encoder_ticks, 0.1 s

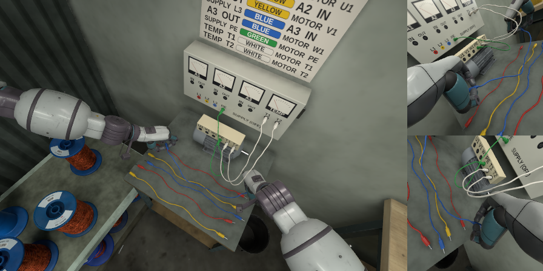R joints 86 59 -83 115 53 -59 24, 653 -219 98, -2 -21 -98, 81 58 -14, 0, tips 24 44 132, 27 70 135, 9 55 79. L joints 111 61 -123 117 17 -19 74, 651 177 97, 17 -22 -96, -79 55 -27, 0, tips 24 -44 133, 27 -70 134, 9 -55 79. Torso joints 504. Base. Camera 336 -116 879, 49 20 -85, 49 -87 8
3023,2715,1098,3353,2649,1379,2322,0,24,44,132,27,70,135,9,55,79,3310,2745,646,3374,2247,1837,2889,0,24,-44,133,27,-70,134,9,-55,79,504,0,0,2048

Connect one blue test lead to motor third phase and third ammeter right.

3045,2737,1092,3422,2686,1346,2268,0,25,49,131,28,65,133,9,55,79,3318,2798,632,3423,2204,1908,2858,0,25,-48,131,28,-67,133,9,-55,79,503,0,0,2048
